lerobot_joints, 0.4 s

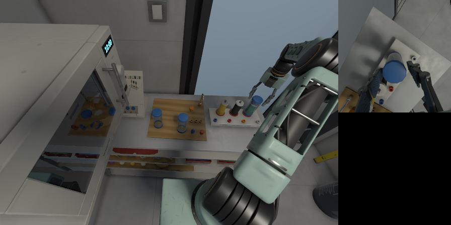R joints 40 56 13 62 -12 63 -165, 570 -347 170, 0 1 -100, -66 -75 0, 68. Torso joints 392. Base. Camera -6 139 760, 61 3 -79, 5 -100 0
{"j1.pos": 39.6, "j2.pos": 56.4, "j3.pos": 13.4, "j4.pos": 61.7, "j5.pos": -12.2, "j6.pos": 63.4, "j7.pos": -165.5, "grip.pos": 49, "t1.pos": 391.8, "forward.pos": 0.0, "left.pos": 0.0, "turn_left.pos": 0.0}

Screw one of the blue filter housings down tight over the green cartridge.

{"j1.pos": 39.6, "j2.pos": 56.4, "j3.pos": 13.4, "j4.pos": 62.0, "j5.pos": -12.1, "j6.pos": 63.2, "j7.pos": -165.3, "grip.pos": 38, "t1.pos": 391.8, "forward.pos": -0.2, "left.pos": 0.1, "turn_left.pos": 0.0}
